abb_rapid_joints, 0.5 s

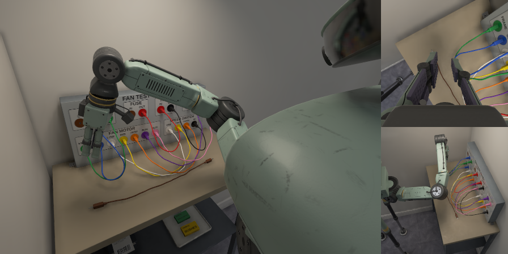R joints 29 104 -61 103 103 -98 17, 660 241 201, 17 25 -95, 89 -44 5, 26. Torso joints 610. Base. Camera 122 272 529, 74 -49 -46, -52 -85 7
MoveAbsJ [28.6,103.7,-61.4,103.3,103.5,-97.7,16.7], vmax, fine, tool0;
g_MoveTo 26.3;
Set_torso [610.1];
Set_base [0.0,0.0,0.0];

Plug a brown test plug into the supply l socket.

MoveAbsJ [31.4,91.1,-69.3,116.7,95.3,-91.3,6.8], vmax, fine, tool0;
